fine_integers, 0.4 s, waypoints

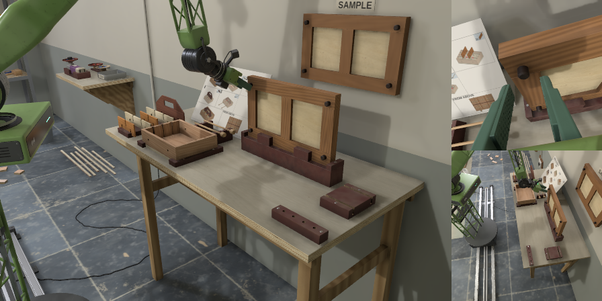R 873 205 266, 76 37 -54, 44 -90 0, 36. Base. Camera 512 -1160 609, 18 90 -39, 98 -21 -3
87337,20515,26573,-25132,-5830,-13801,3641,0,0,0

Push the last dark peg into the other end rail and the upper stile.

81100,17476,29685,-25127,-5832,-13802,10400,4,2,-3
